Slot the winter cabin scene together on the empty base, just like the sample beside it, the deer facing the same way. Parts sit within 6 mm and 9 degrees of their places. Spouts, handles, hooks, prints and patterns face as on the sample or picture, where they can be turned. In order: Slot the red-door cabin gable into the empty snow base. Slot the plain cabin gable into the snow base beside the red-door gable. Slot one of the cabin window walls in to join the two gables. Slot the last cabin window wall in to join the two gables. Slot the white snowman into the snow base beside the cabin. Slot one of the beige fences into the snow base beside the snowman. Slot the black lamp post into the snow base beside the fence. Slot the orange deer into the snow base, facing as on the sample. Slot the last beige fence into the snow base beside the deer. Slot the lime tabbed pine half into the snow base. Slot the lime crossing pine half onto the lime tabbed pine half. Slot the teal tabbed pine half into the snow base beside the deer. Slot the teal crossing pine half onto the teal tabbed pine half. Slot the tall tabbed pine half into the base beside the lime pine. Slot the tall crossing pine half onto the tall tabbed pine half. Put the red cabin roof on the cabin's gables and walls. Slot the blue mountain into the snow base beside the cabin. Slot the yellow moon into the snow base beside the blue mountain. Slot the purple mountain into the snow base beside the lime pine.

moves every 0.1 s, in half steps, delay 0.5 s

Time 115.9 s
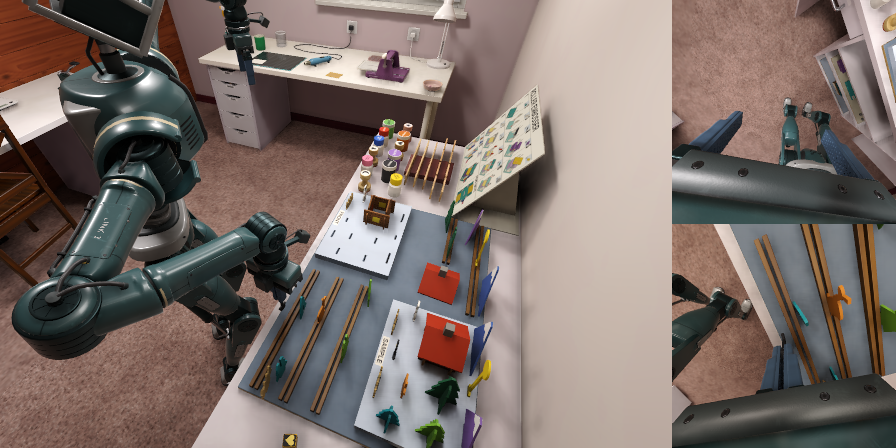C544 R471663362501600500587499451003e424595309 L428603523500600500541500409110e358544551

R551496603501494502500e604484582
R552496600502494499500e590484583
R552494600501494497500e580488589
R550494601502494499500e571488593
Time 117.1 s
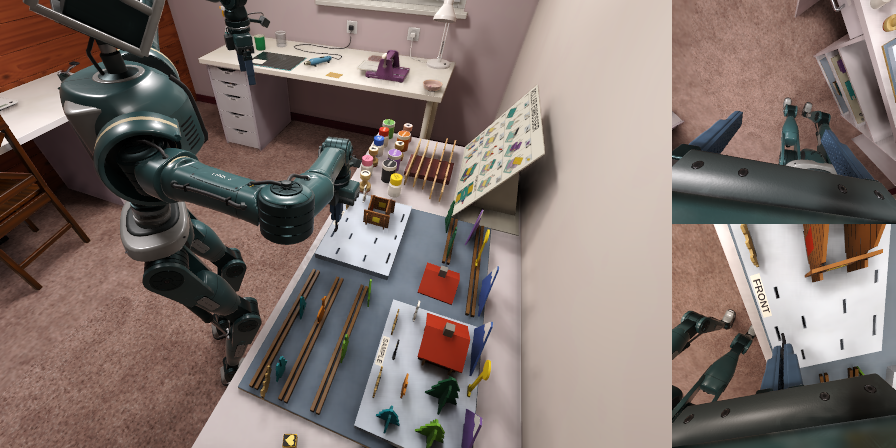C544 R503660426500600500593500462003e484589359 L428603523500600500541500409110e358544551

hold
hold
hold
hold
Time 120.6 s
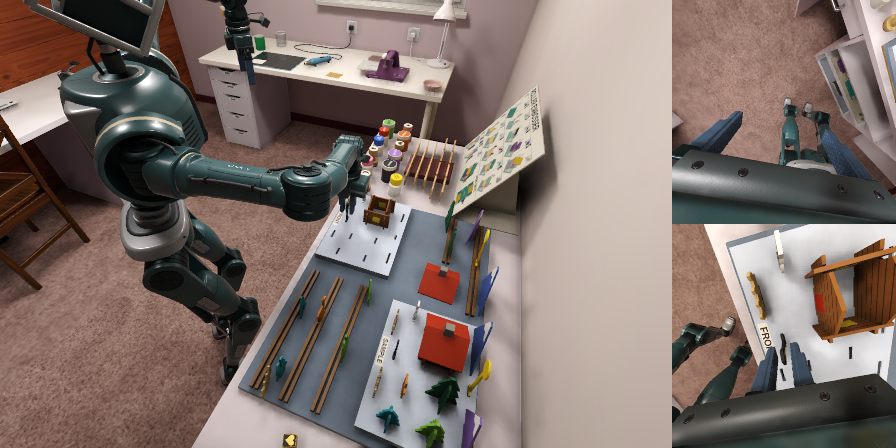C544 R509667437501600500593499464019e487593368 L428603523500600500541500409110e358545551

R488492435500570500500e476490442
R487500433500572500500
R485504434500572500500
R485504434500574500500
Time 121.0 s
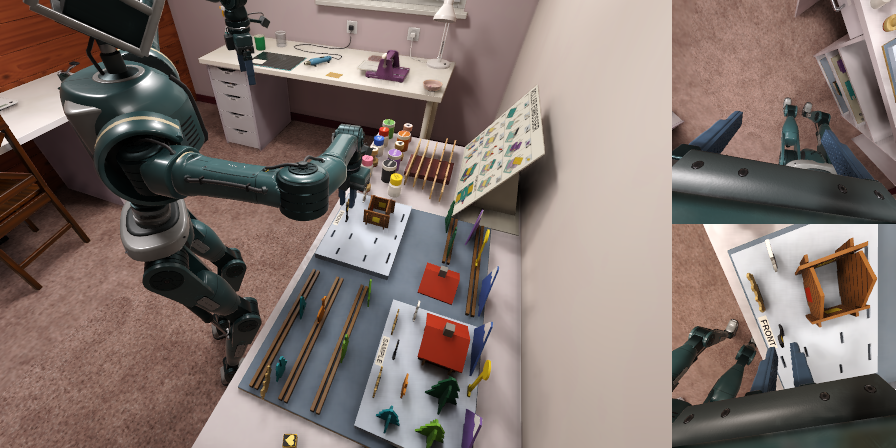C544 R508657433501600500587499451019e485588361 L428603523500600500541500409110e358544551

R486504436500574500500
R486504436500572500500
R486504436500572500500
R487504433500572500500
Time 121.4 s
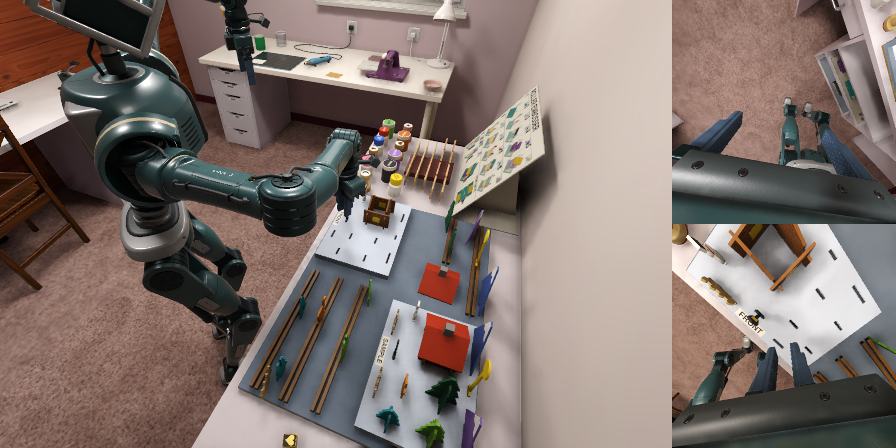C544 R505655420501600501552500414019e479587348 L428603523500600500541500409110e358545550

R486504436501572502500
R486504436501572502500
R486504436500572500500
R485504434500572500500
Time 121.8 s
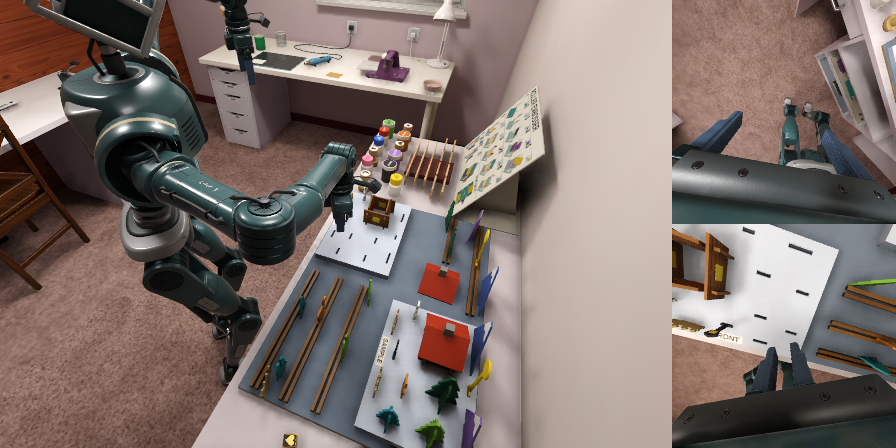C544 R502656406502600501501501400019e471589336 L428603523500600500541500409110e358545550

R485504434500572500500
R486504436500572500500
R488502435500572500500
R488502435501572502500
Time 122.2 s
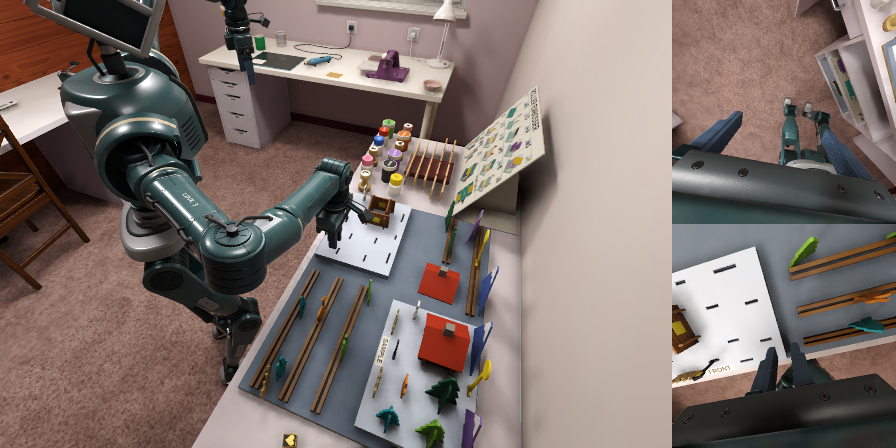C544 R499657392501600501450502413019e461591326 L428603523500600500541500409110e358545550

R488504435501572502500
R488504435500572500500
R488504435500572500500
R488506437500568500500e448510485
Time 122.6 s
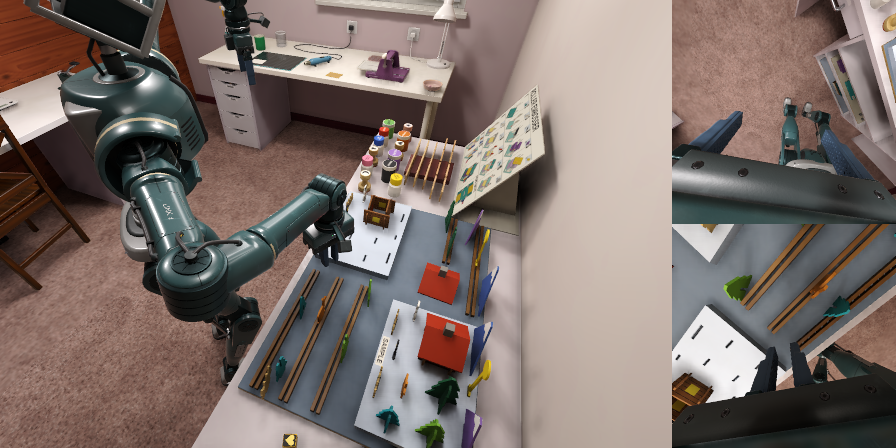C544 R496658378502600501413502450019e449593317 L428603523500600500541500409110e358545550

R490510452498552501500e464514491
R494512471500532500500e478508495
R499508487500516500500
hold
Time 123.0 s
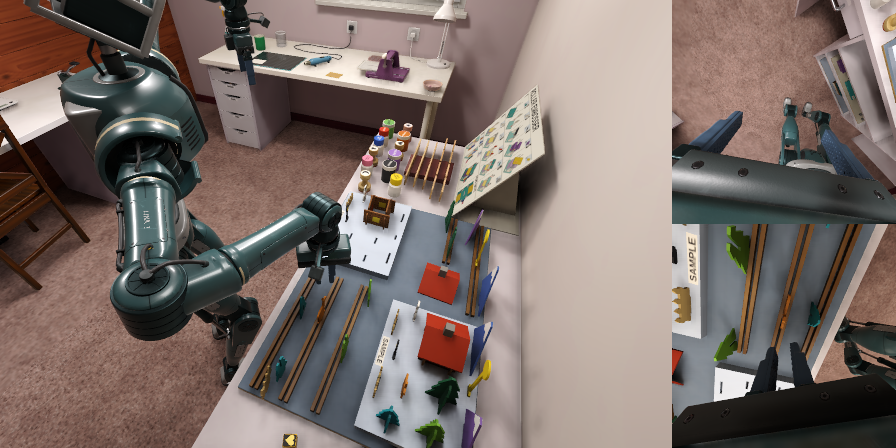C544 R494658364502600501400502501019e437594312 L428603523500600500541500409110e358545550

R500500500
hold
hold
R501518502500502500500
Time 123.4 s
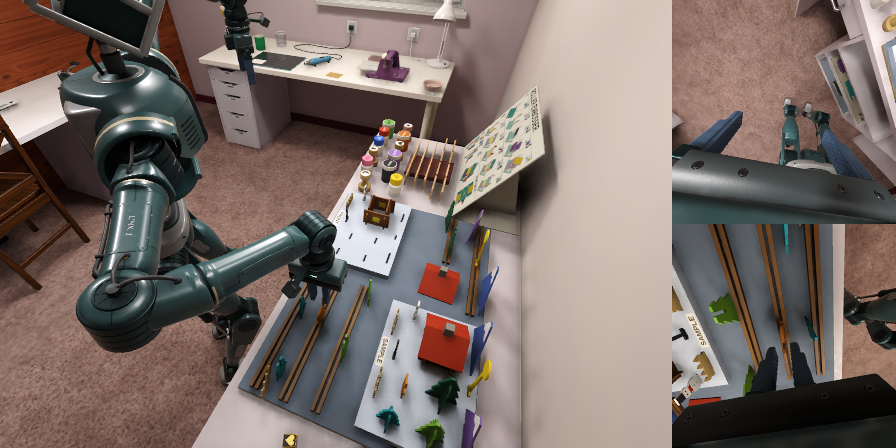C544 R492661355502600501406501534019e431596310 L428603523500600500541500409110e358544551

R501536502
R500552500499502503500
R500558500
R500548500
R500532500
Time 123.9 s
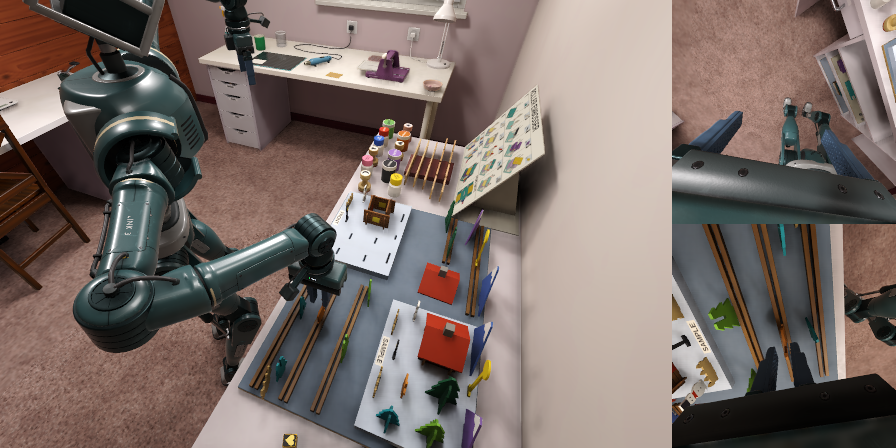C544 R492661355502600501406501535019e432595310 L428603523500600500541500409110e358544551

R500514500
hold
hold
R500500500500500500481
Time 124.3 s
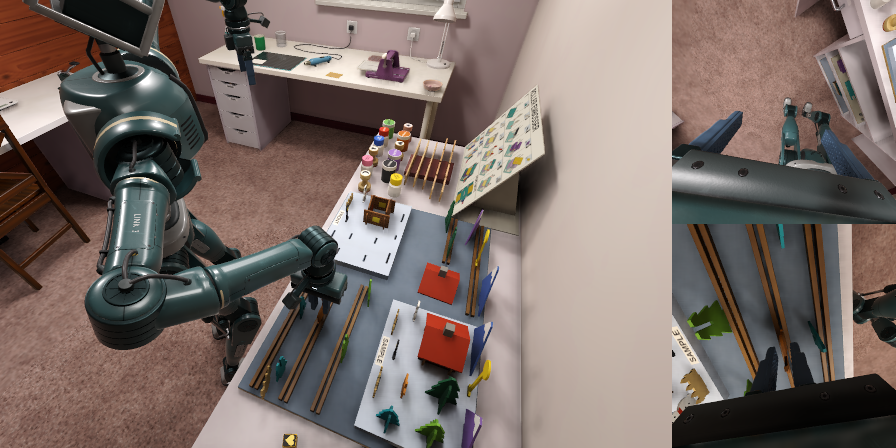C544 R492672355500600500407500537019e435595312 L428603523500600500541500409110e358544551

hold
hold
hold
hold
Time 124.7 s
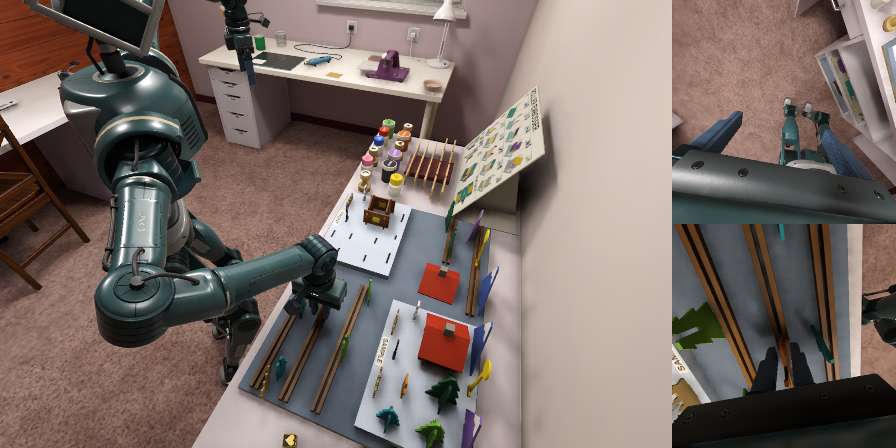C544 R492675355501600500407500537019e436594312 L428603523500600500541500409110e358544551

hold
hold
hold
R500482500
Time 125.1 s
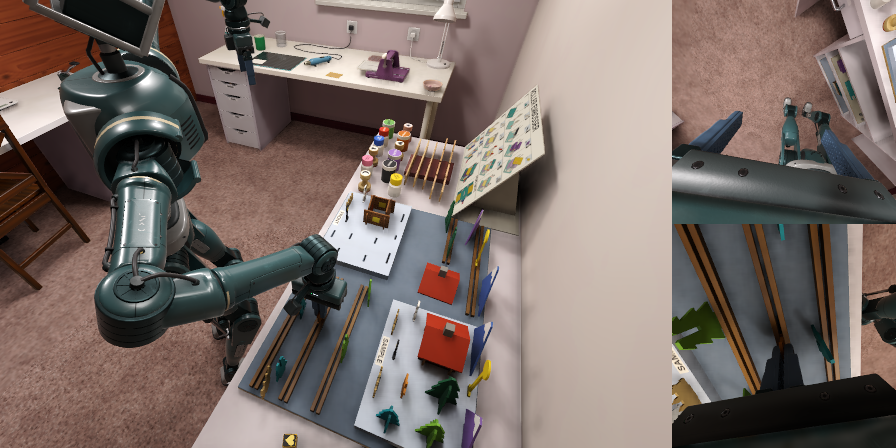C544 R492675355501600500407500537003e436594312 L428603523500600500541500409110e358544551

R500468504500494500500
R504466518500476500500
R509474534500454500500
R514484546500440500500
R514492550500432500500
R514496550500430500500
R517498551500428500500
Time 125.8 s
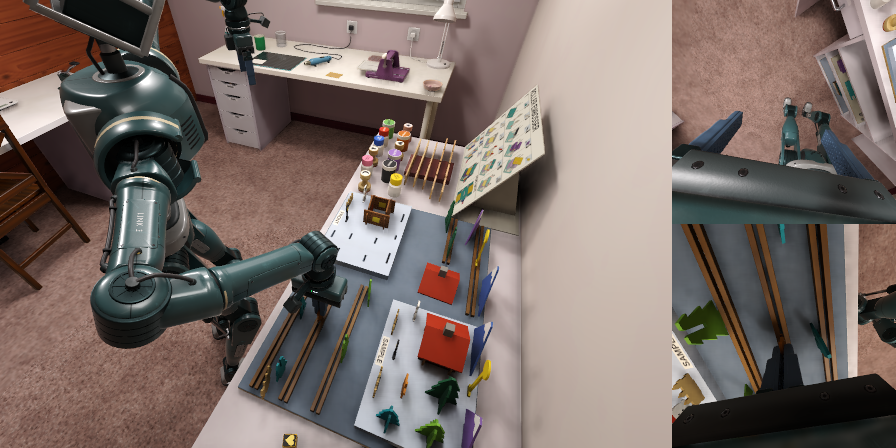C544 R492671356501600500406501533003e436594312 L428603523500600500541500409110e358544551

R517498551500430500500
R515498552500428500500
R514498550500430500500
R516496549502430499500
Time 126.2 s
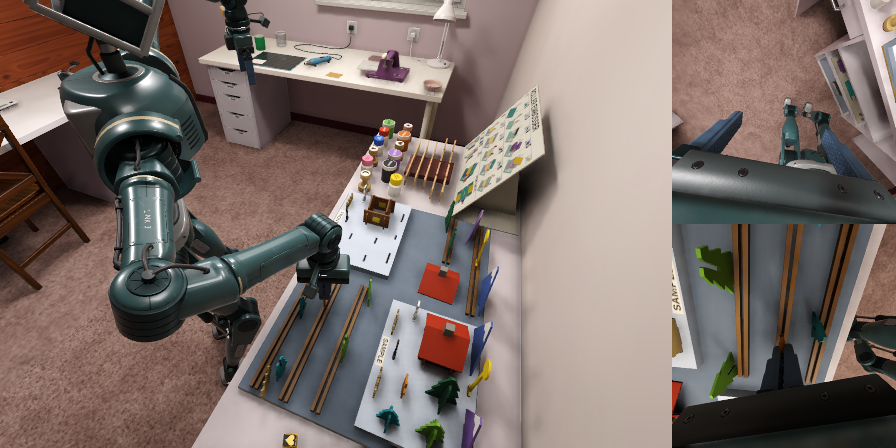C544 R495667365501600500401501489003e444593315 L428603523500600500541500409110e358544551

R517496551502428499500e542490531 Le500502500
R515498552500428500500
R517496551499430498500
R514498550500430500500
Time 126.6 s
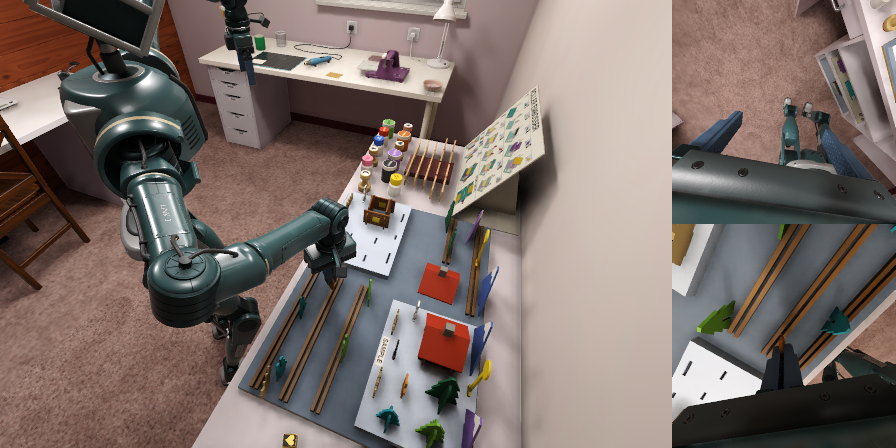C544 R498667376500600500419500441003e454593320 L428603523500600500541500409110e358544551

R514498550500428500500
R515498552500428500500
R515498552500430500500
R517498551502430499500e533492539
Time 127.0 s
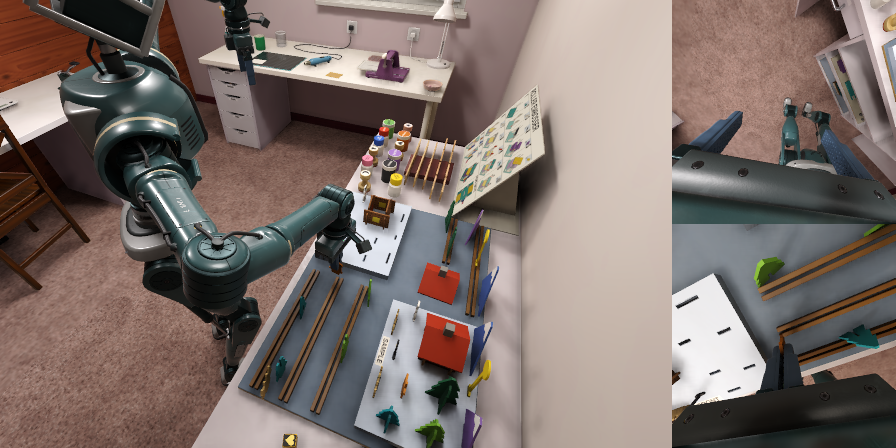C544 R502666387501600500460500408003e463591327 L428603523500600500541500409110e358545551

R514498550502428499500e532490541 Le501502502
R515498552500428500500
R515498552500430500500
R515498552500430500500
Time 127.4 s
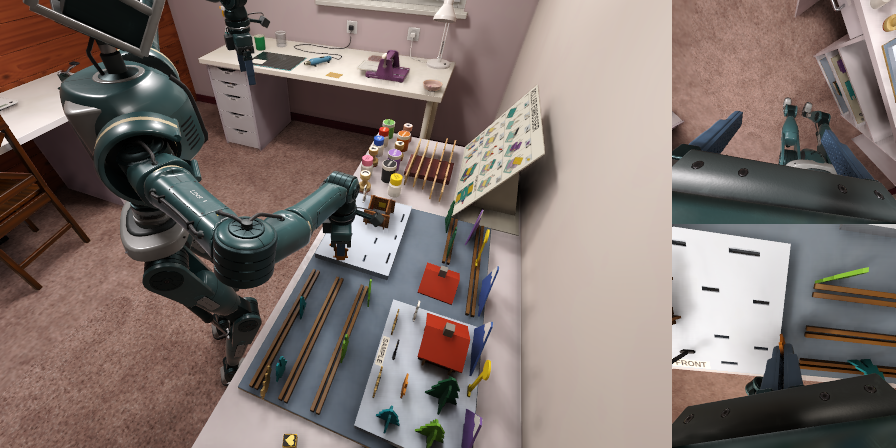C544 R505666398501600500511500401003e471591335 L428603523500600500541500409110e358545551

R514500550500430500500
R514502546500434500500
R511510533500452500500
R505514520500472500500
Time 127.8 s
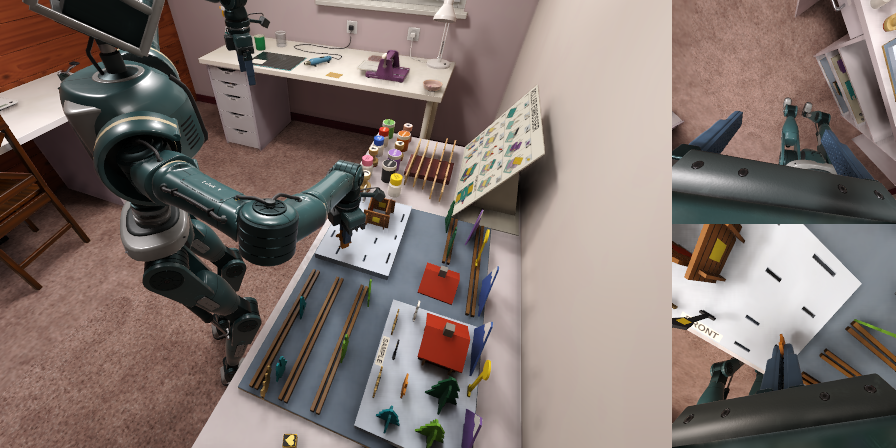C544 R508665409501600500559500419003e477590345 L428603523500600500541500409110e358545551

R502510508502488499500
R501504502502496499500
hold
hold
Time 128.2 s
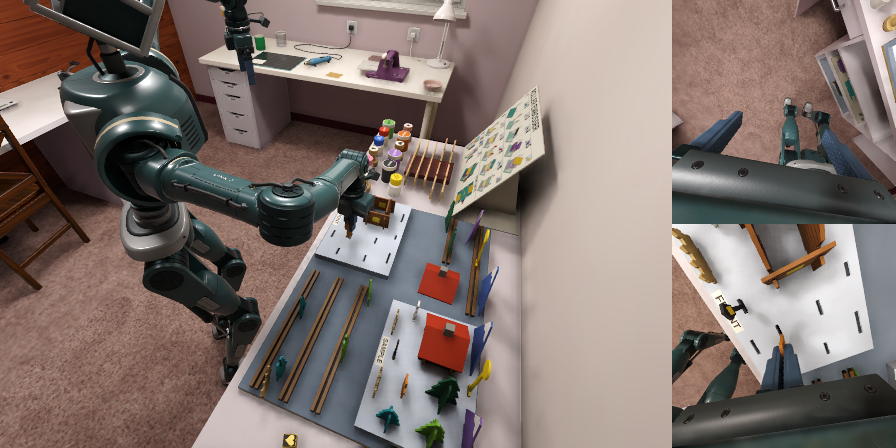C544 R511665419501600500590499456003e482590353 L428603523500600500541500409110e358545551

hold
R500508500
R500518500500498500500
R500524500
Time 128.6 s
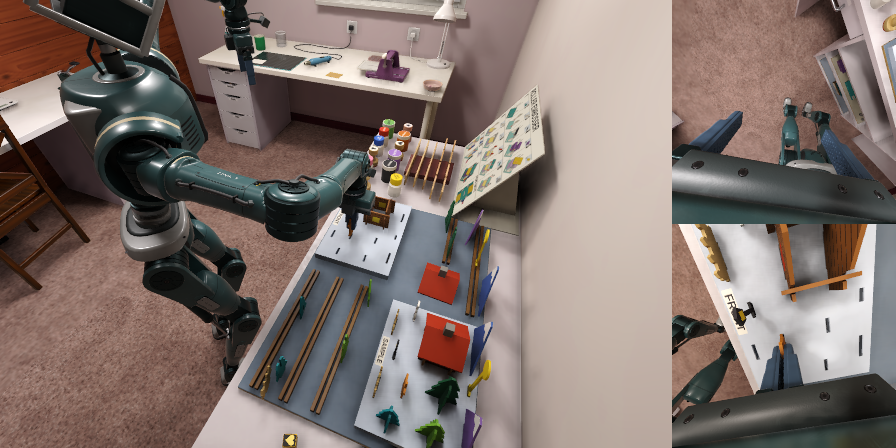C544 R511667420501600501593499464003e482591354 L428603523500600500541500409110e358545551

R499524498
R499528498e504502507
R500530500e504504510
R500520500
hold
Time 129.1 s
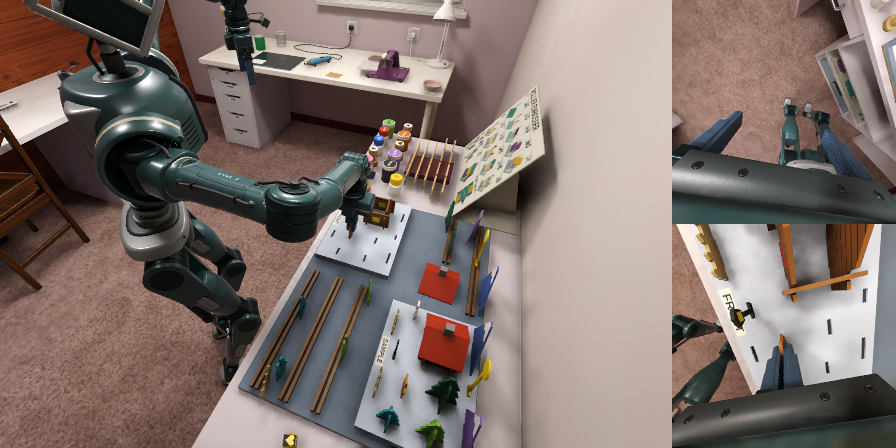C544 R512670420501600501594499465003e483592355 L428603523500600500541500409110e358545551

hold
hold
R500510500500500500500
R500502500498500501516
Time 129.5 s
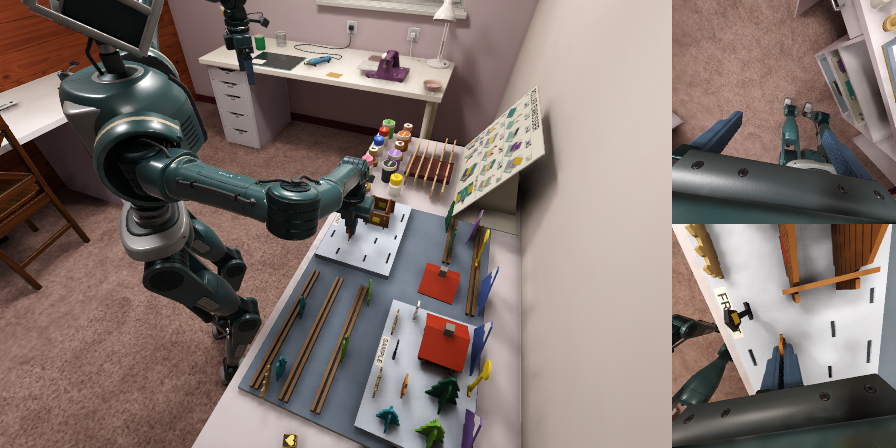C544 R511672420501600500593499465003e483592356 L428603523500600500541500409110e358545551

hold
R500500500
hold
hold
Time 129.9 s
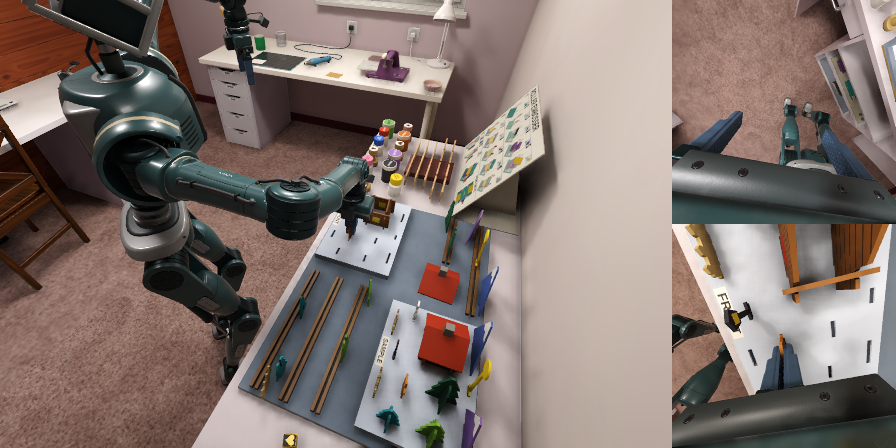C544 R511672420501600500594499465003e483592355 L428603523500600500541500409110e358545551

hold
R500478500
R500454500
R499434498
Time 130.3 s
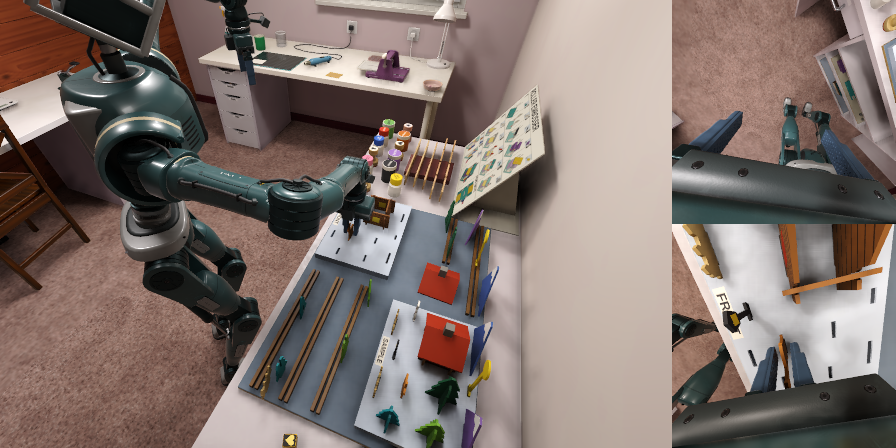C544 R511672420501600500594499465019e483592356 L428603523500600500541500409110e358545551

R495428489
R484440463500498500500
R472458435500496500503
R461478414500494500500
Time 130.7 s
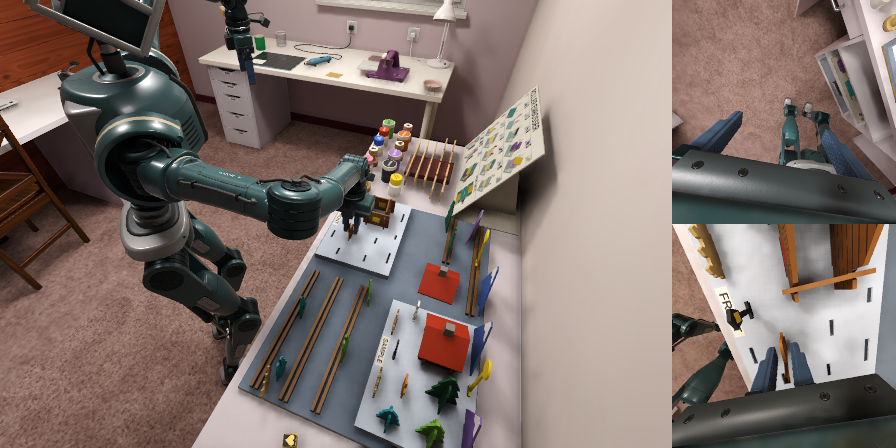C544 R511668420501600500594499465019e483590355 L428603523500600500541500409110e358545551

R457492402500494500500
R455500396500494500500
R453504395500492500500
R453504395498492501500
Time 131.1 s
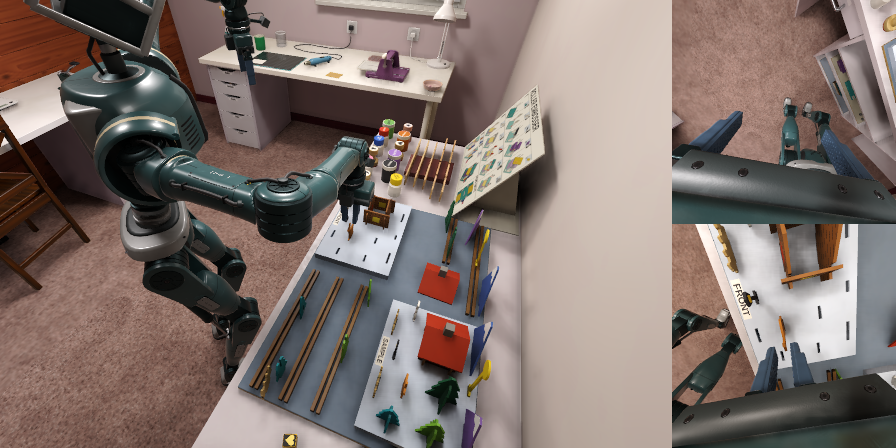C544 R508655413501600500594499466021e478586345 L428603523500600500541500409110e358545551

R454504397498492501500
R455504396500494500500
R454504397500494500500
R454504397498492501500e384532460
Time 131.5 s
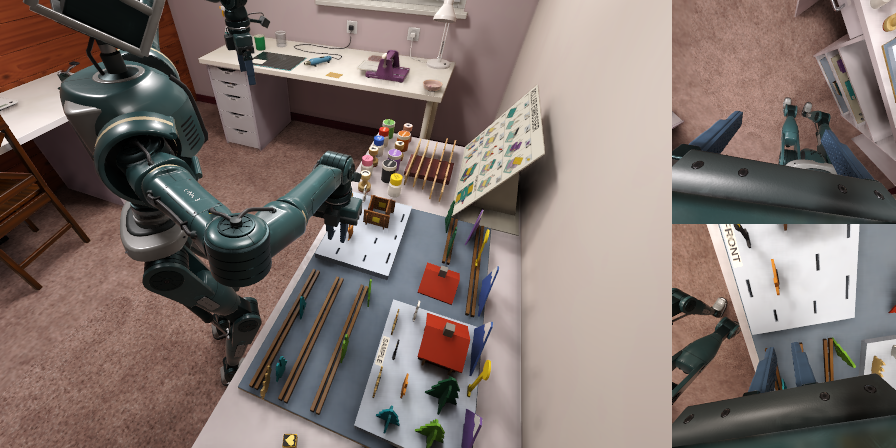C544 R499655392502600501596498471022e462590326 L428603523500600500541500409110e358545551

R455504396498492501500
R455504396500494500500
R453506395500494500500
R453506395498492501500e394516499
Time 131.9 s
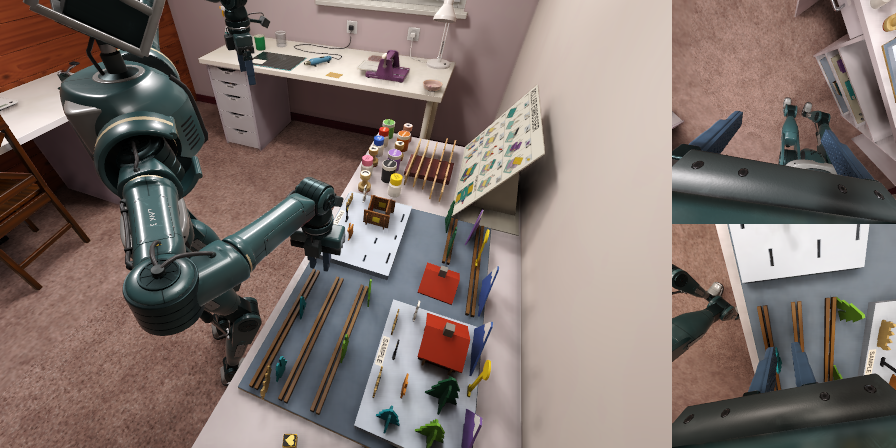C544 R489656370502600501597498476022e439595313 L428603523500600500541500409110e358545551

R455508396498492501500e408514507
R456512398500492500500e413508511
R457522399500494500500e428502513
R461538409498494501500e445502513
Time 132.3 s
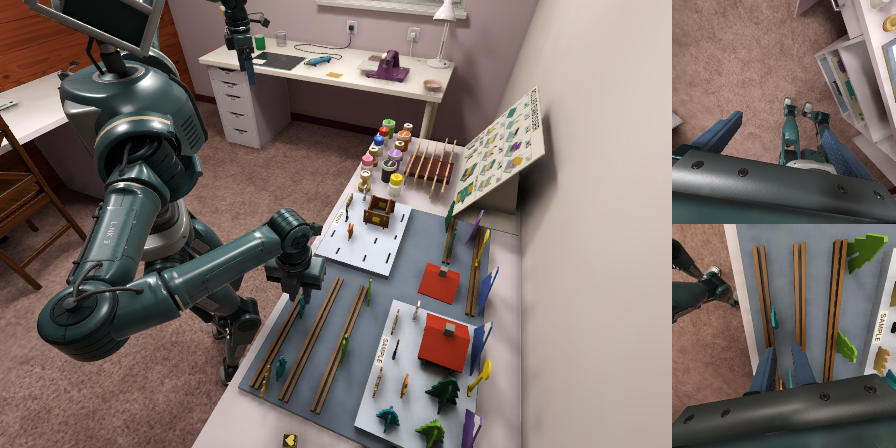C544 R479657348502600501598498481022e414600308 L428603523500600500541500409110e358545551

R468550424498494501500e460504511
R480550451e478504506
R489542478e490508504
R497524495
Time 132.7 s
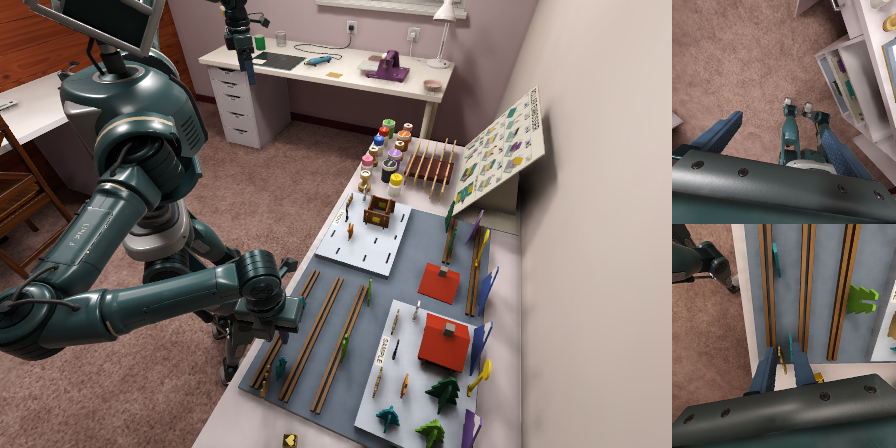C544 R469659326502600501599498486022e395602310 L428603523500600500541500409110e358545551

hold
hold
hold
hold
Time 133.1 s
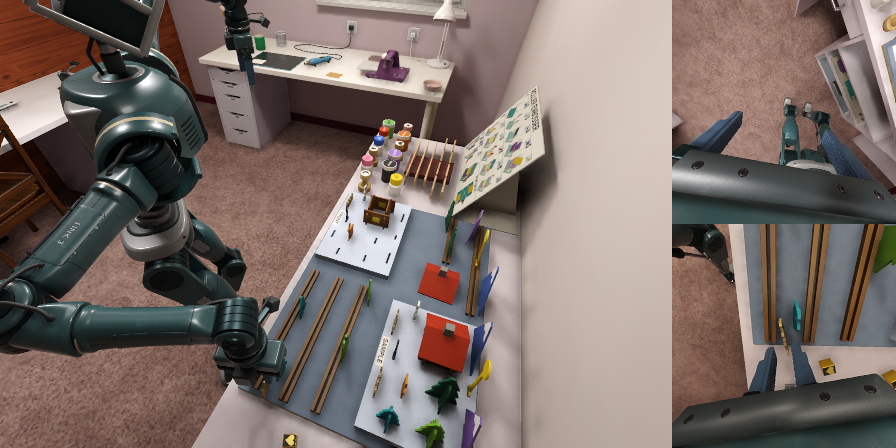C544 R464669315501600501599499489022e389603312 L428603523500600500541500409110e358545551

R504516500
R507532500
R504536500
R500528500
R500516500
R500506500501500502500
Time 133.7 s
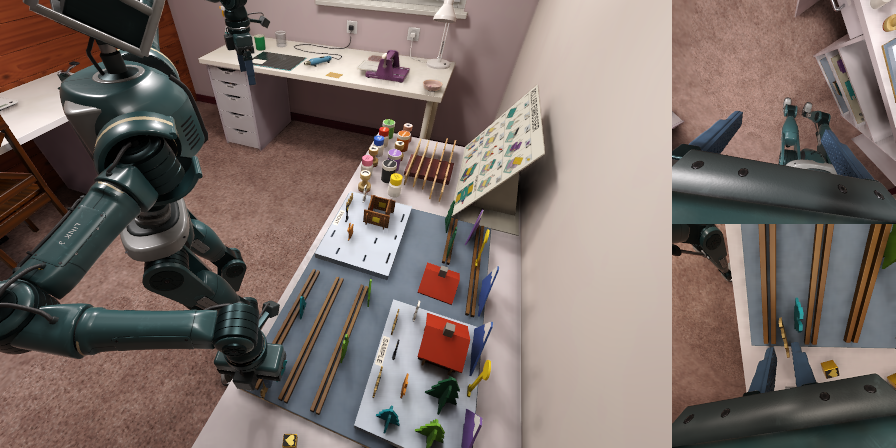C544 R465671315502600500599498489022e390604312 L428603523500600500541500409110e358545551

hold
R500500500500500500478
hold
hold
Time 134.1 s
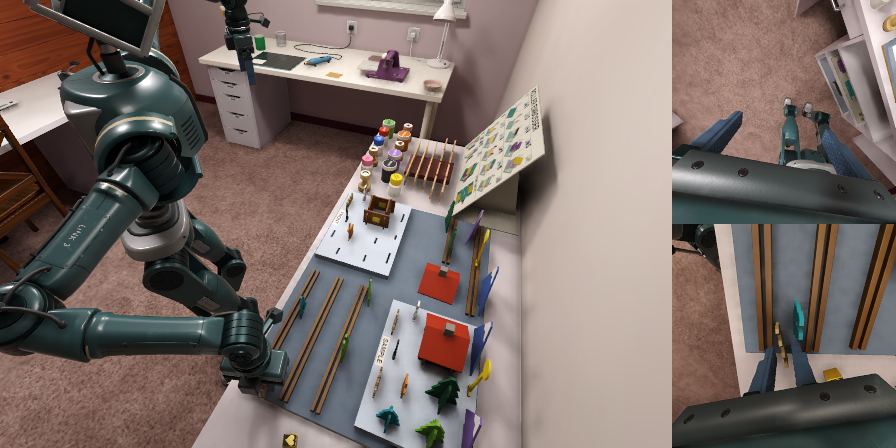C544 R465677315501600500599499488022e392604311 L428603523500600500541500409110e358545551

hold
hold
hold
R501478502e498500501
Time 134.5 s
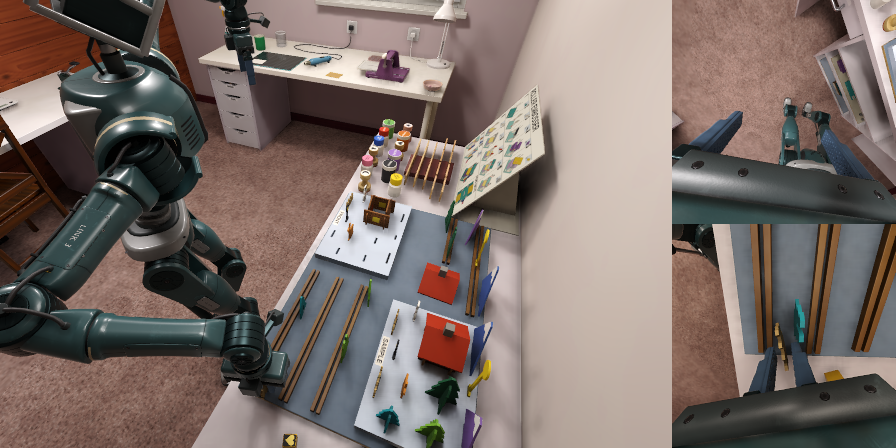C544 R465678314501600501599499488013e392604311 L428603523500600500541500409110e358545551

R502452503e494496501
R506428517500502500500e497490499
R509418534e505488497
R518424560500504500500e522490494
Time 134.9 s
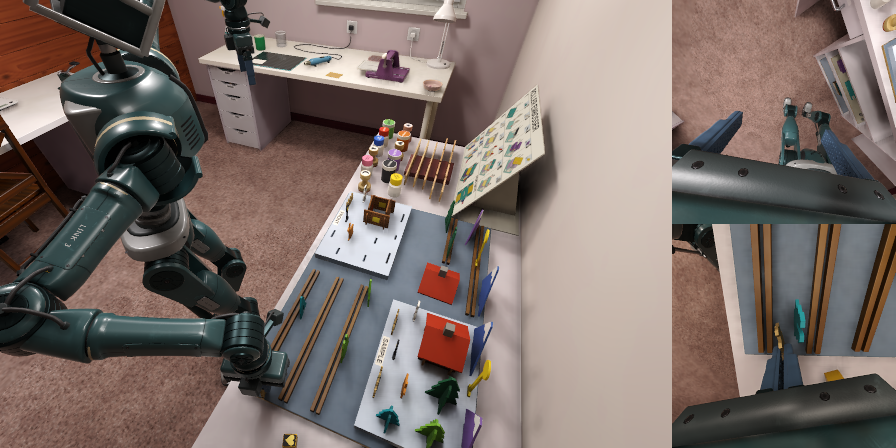C544 R465678315501600501599499488003e392604311 L428603523500600500541500409110e358545551

R524440581501506502500e540492489
R530462599501506502500e558498488
R534480606500506500500e573498488
R534494610500508500500e585492490
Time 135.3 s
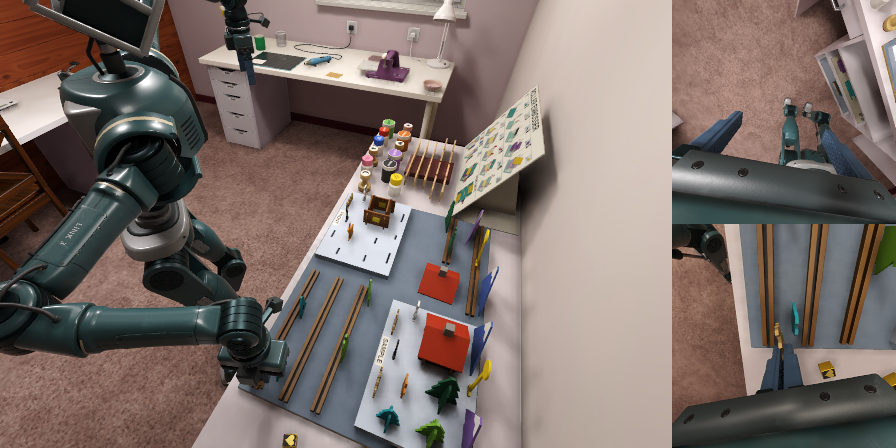C544 R466664318501600500599499488003e391603311 L428603523500600500541500409110e358545551

R532504610500508500500e596490496
R533510608502508499500
R533514608502508499500
R532518607503508501500
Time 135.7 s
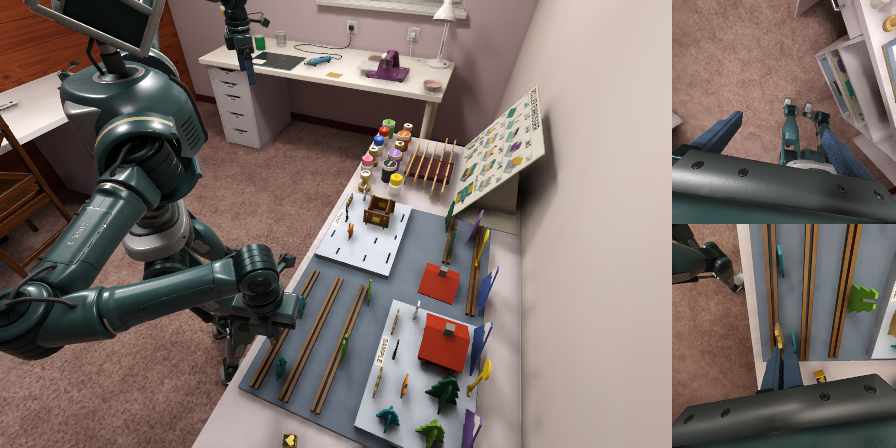C544 R472655338501600500599499483003e403602309 L428603523500600500541500409110e358545551

R532520607503508501500
R532520607502508499500
R532518607502508499500
R532520607500508500500
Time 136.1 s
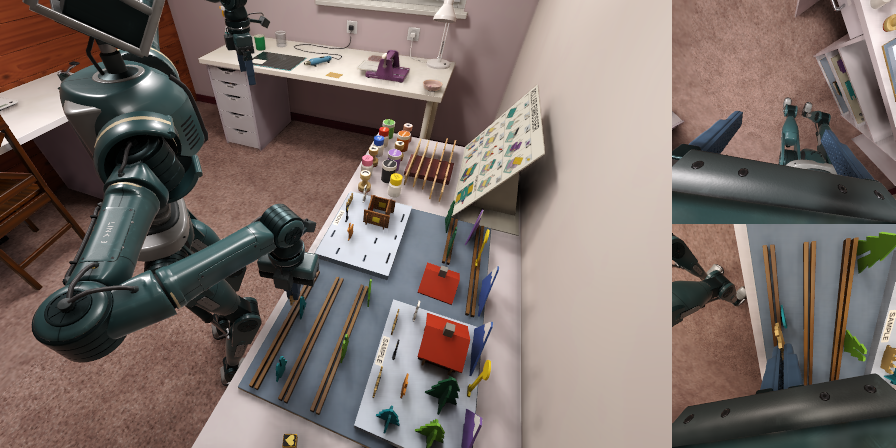C544 R479656361501600500597499478003e424598309 L428603523500600500541500409110e358545551

R533520608500508500500
R533520608502506499500e599482589
R532520607502506499500e587484592
R531520601502506499500e573492593
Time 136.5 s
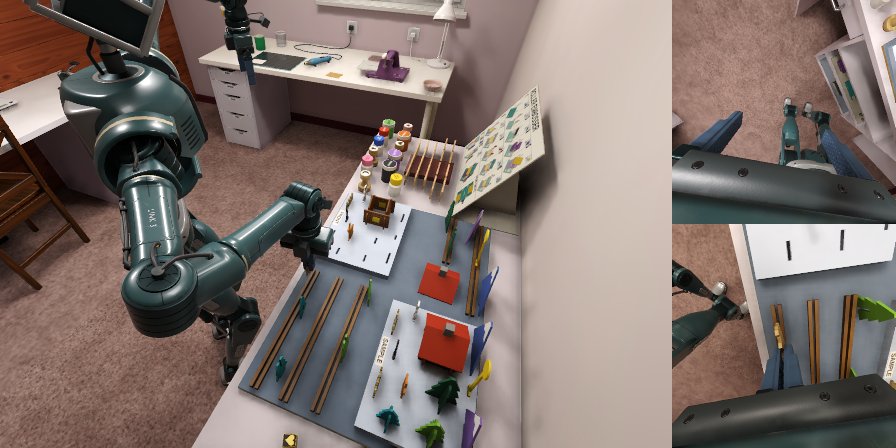C544 R486661383501600501596499472003e450593318 L428603523500600500541500409110e358545551

R525522588500506500500
R519520561502504499500
R511520533502502499500
R505512511
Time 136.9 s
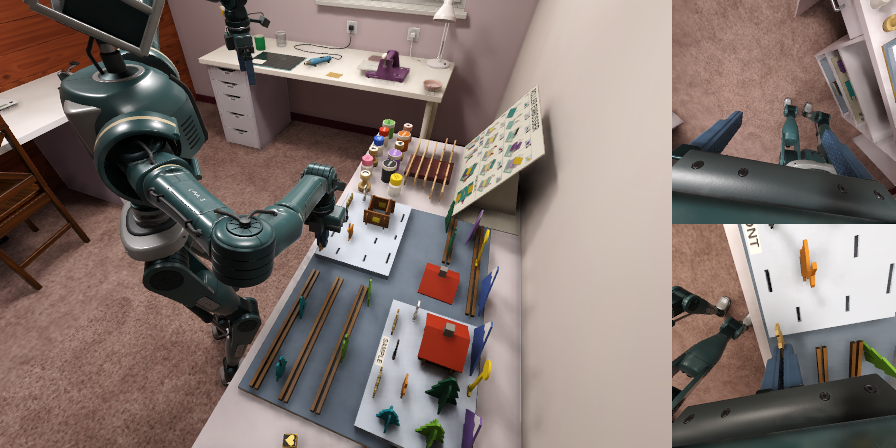C544 R493665406501600501595500467003e472589337 L428603523500600500541500409110e358545551

R502504503
hold
hold
hold
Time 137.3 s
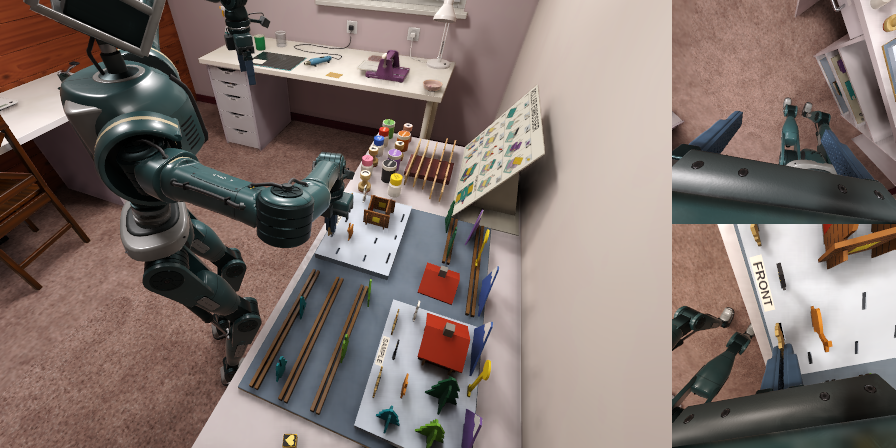C544 R497669420501600501593500464003e481590350 L428603523500600500541500409110e358545551

R499510498
R499520498500502500500
R498524501
R498524501
R500524500
R499524498
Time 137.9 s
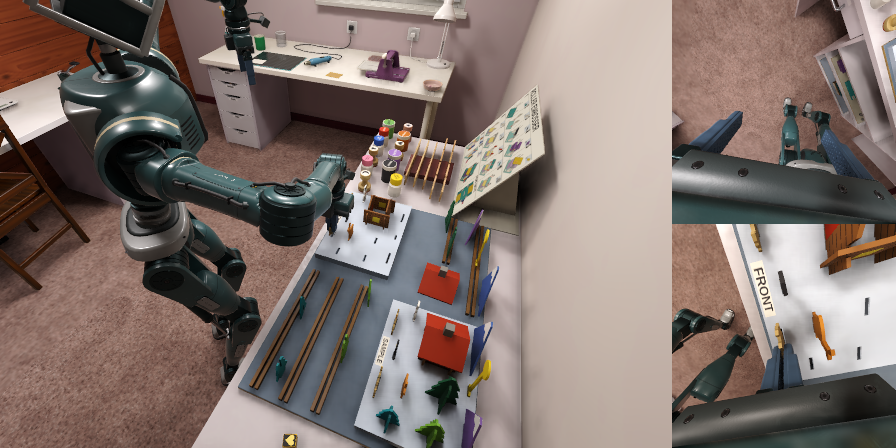C544 R498670420501600501593500464003e481591351 L428603523500600500541500409110e358545551

R499520498
hold
hold
hold
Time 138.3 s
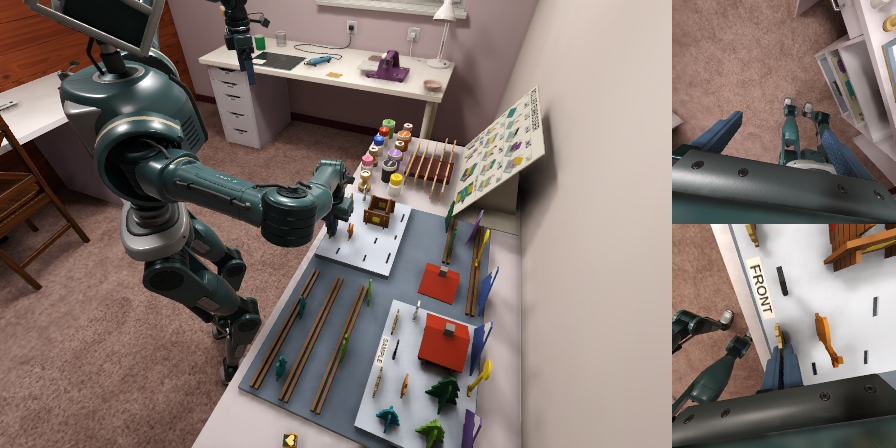C544 R498675420501600501593500463003e482593352 L428603523500600500541500409110e358545551

R499512498500500500500
R499504498500500500516
R499502498
hold
hold
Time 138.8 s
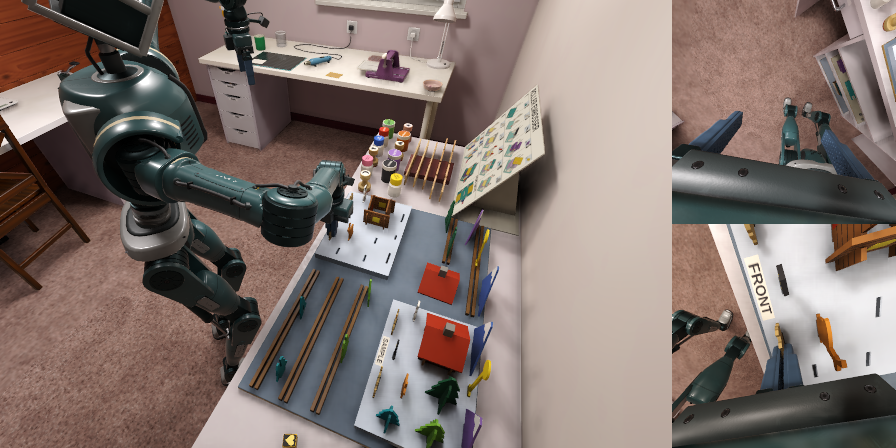C544 R498675420501600501593499464003e482593352 L428603523500600500541500409110e358545551

hold
hold
R500480500
R501458497
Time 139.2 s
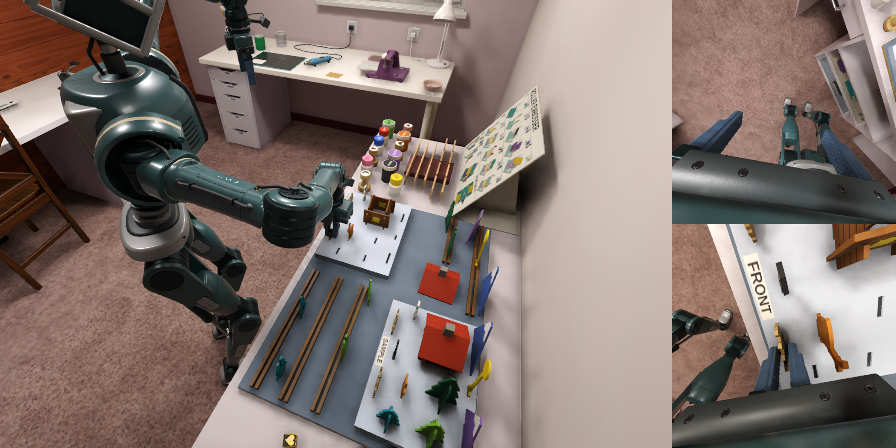C544 R497676420501600501593499464019e482593352 L429603523500600500541500409110e358545551

R502440485
R506438464
R509448434500498500500e462478441
R510464409
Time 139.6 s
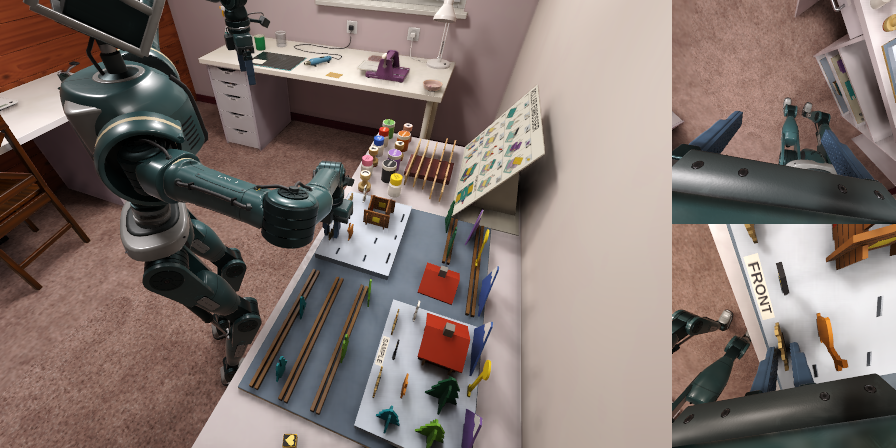C544 R497674420501600501593499464019e481592352 L429603523500600500541500409110e358545551

R509480396498498501500
R509492392498498501500
R512498392
R512500392500498500500
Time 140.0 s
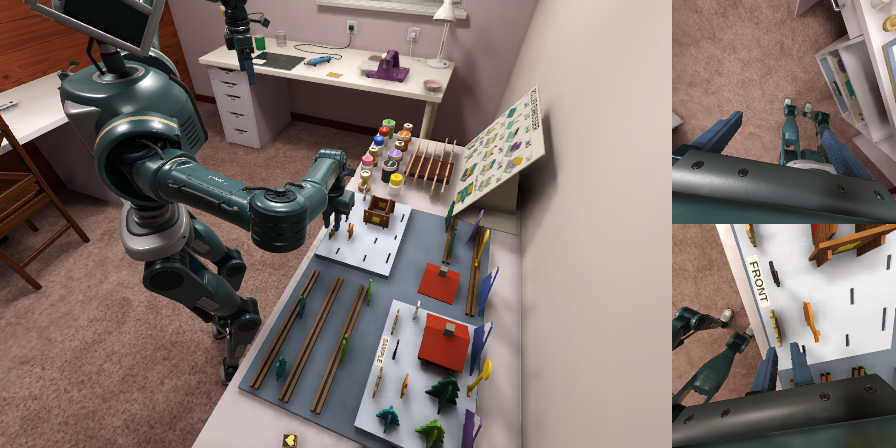C544 R498662413502600501593499464019e476588343 L428603523500600500541500409110e358545551

R512502392
R511502391498498501500
R512500392
R512500392498498501500
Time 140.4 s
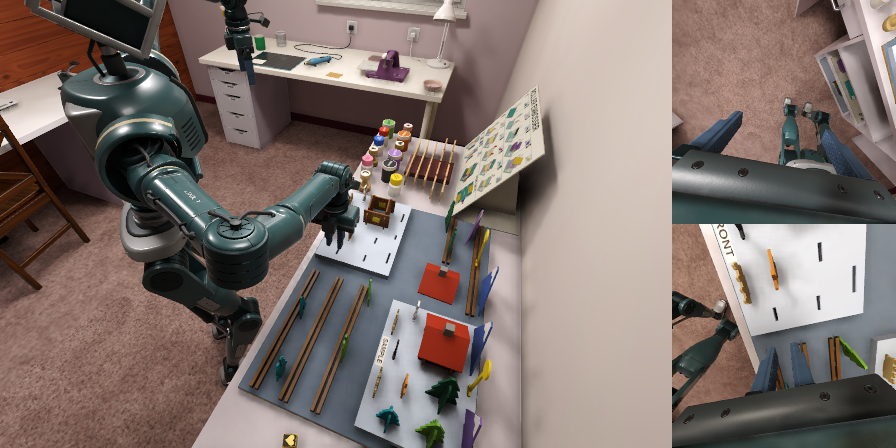C544 R500659390501600501594499465019e462590327 L428603523500600500541500409110e358545551

R512500392
R512500392499498498500
R512502397
R511502407500498500500
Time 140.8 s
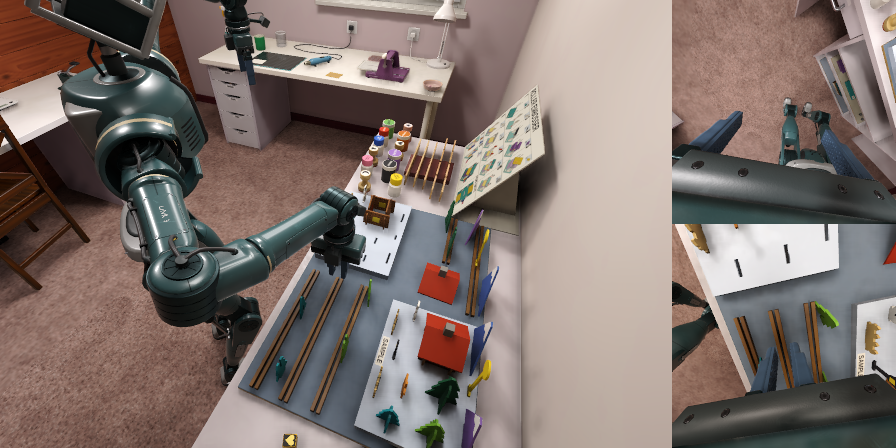C544 R503659367501600501594499467019e448594317 L428603523500600500541500409110e358546551

R508508432
R506510459
R503508482
hold
